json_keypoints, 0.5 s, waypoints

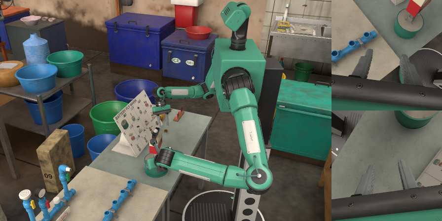R 426 -174 193, -16 37 -92, 91 41 1, 41. L 444 344 305, 30 -64 -70, -91 -42 -1, 50. Base. Camera 337 1480 1277, 4 -86 -51, -100 -5 0
{"right": {"points": [445.4, -217.8, 303.4, 398.4, -186.2, 193.3, 454.4, -161.1, 193.7]}, "left": {"points": [407.5, 421.5, 389.4, 412.2, 329.5, 304.8, 476.0, 359.2, 305.3]}, "base": [0.0, 0.0, 0.000]}

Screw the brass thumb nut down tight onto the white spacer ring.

{"right": {"points": [438.4, -291.0, 231.0, 398.4, -298.8, 113.2, 444.0, -249.1, 113.8]}, "left": {"points": [407.2, 422.0, 389.5, 411.9, 330.0, 304.9, 475.6, 359.7, 305.4]}}
